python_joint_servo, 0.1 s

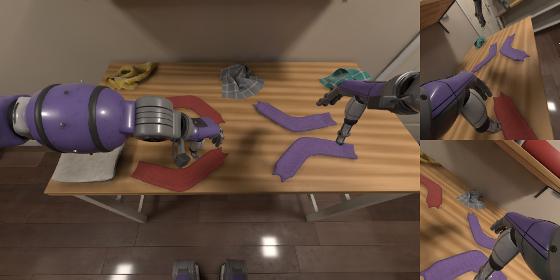R joints 121 88 -102 136 56 -63 57, 421 -295 982, 0 0 -100, 100 -1 0, 96, tips 15 -12 123, 21 106 124, 4 106 125, -13 107 122. L joints 96 42 -97 124 43 -53 42, 404 9 871, 0 0 -100, -61 79 0, 56, tips 15 -11 124, 21 -83 125, 4 -83 125, -12 -83 122. Torso joints 438. Base. Head 0 57. Camera 153 0 1308, 54 0 -84, 0 -100 0
right.servo_j([2.116, 1.533, -1.778, 2.370, 0.970, -1.097, 0.997])
right.gripper.move(0.096)
right.move_thumb(0.015, -0.012, 0.123)
right.move_index(0.021, 0.106, 0.124)
right.move_middle(0.004, 0.106, 0.125)
right.move_ring(-0.013, 0.107, 0.122)
left.servo_j([1.672, 0.735, -1.685, 2.170, 0.750, -0.919, 0.732])
left.gripper.move(0.056)
left.move_thumb(0.015, -0.011, 0.124)
left.move_index(0.021, -0.083, 0.125)
left.move_middle(0.004, -0.083, 0.125)
left.move_ring(-0.012, -0.083, 0.122)
torso.move(0.438)
base.move(0.000, 0.000, 0.000)
head.move(-0.001, 0.999)

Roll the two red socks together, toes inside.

right.servo_j([2.117, 1.533, -1.777, 2.371, 0.971, -1.097, 0.998])
left.servo_j([1.627, 0.681, -1.698, 2.123, 0.708, -0.900, 0.720])
left.gripper.move(0.057)
left.move_thumb(0.014, -0.011, 0.124)
left.move_index(0.021, -0.083, 0.126)
left.move_middle(0.004, -0.082, 0.125)
